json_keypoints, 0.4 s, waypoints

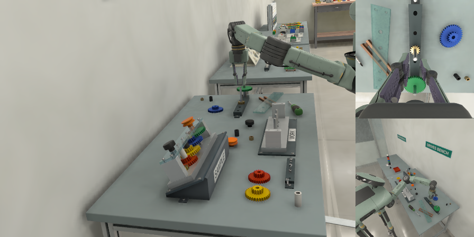R 651 -339 137, 0 0 -100, 96 -28 0, 24. Base. Camera 855 1407 568, 6 -95 -32, -99 -3 -11
{"arm": {"points": [651.0, -339.1, 257.4, 629.9, -332.9, 137.5, 671.7, -345.0, 137.4]}, "base": [0.0, 0.0, 0.000]}

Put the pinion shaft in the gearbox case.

{"arm": {"points": [651.9, -339.0, 212.7, 630.6, -332.8, 92.7, 672.5, -344.9, 92.6]}, "base": [-0.1, 0.0, 0.000]}
